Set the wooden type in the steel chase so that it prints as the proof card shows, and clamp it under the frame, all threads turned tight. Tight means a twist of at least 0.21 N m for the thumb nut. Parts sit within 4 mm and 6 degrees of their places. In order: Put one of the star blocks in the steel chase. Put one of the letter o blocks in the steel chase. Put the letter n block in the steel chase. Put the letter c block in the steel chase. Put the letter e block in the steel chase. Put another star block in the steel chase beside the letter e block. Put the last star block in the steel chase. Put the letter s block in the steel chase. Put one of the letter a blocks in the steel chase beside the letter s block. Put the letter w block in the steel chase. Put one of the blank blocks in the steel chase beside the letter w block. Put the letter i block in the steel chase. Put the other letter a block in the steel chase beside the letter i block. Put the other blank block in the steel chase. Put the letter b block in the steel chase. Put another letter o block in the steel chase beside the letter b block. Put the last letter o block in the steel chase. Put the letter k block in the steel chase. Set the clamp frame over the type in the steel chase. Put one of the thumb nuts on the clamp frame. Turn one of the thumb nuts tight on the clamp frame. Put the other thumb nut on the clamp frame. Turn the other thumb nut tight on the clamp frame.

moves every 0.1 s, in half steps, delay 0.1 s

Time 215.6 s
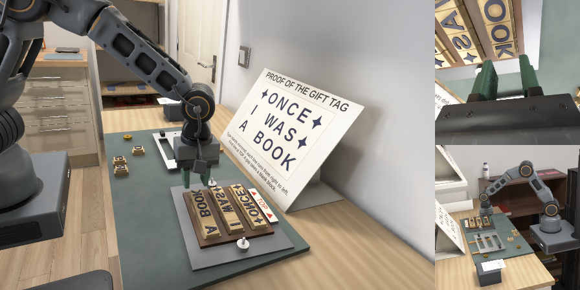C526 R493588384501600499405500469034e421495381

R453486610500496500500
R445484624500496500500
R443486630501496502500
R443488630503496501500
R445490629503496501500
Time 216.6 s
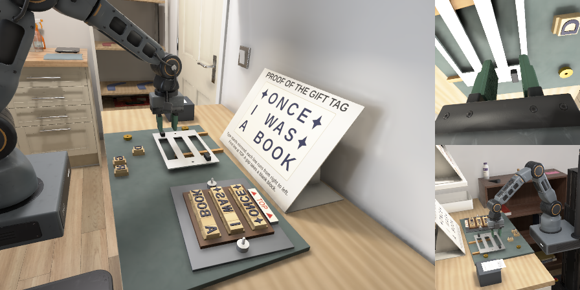C526 R466583447501600499407501463034e409492400

R473502562
R488512530
R497520511
R501516502
R500506500
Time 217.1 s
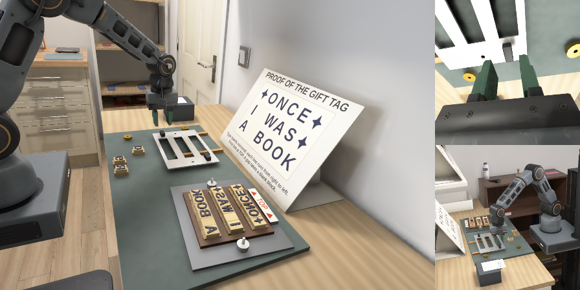C526 R461586459501600500407501462034e409495407

hold
hold
R500516500500500500496
R499532498
R499538498498500501500
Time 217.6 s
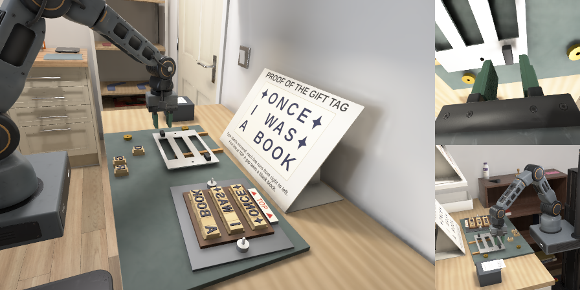C526 R461588459501600501407501462034e409495407

R500534500
R500524500
R500516500
R500510500
R500506500
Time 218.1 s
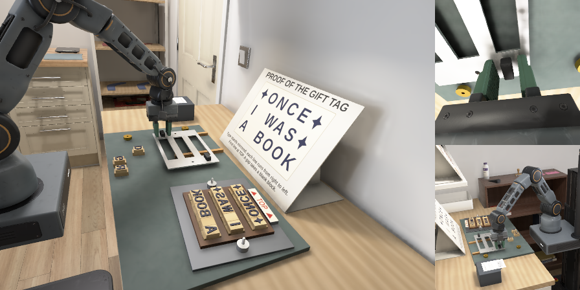C526 R461596459500600500407500462030e412498410

hold
R500500500500500500477
hold
hold
hold
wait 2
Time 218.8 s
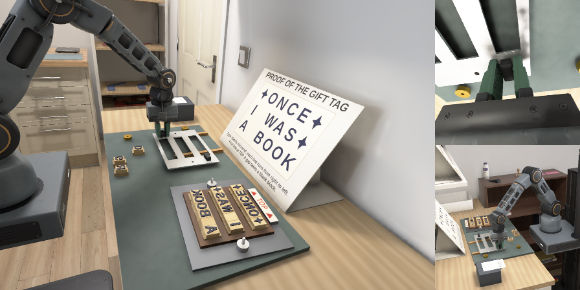C526 R461596459500600500407500462014e412498410

hold
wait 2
R500494500
R500484500
R500470500
R500460500
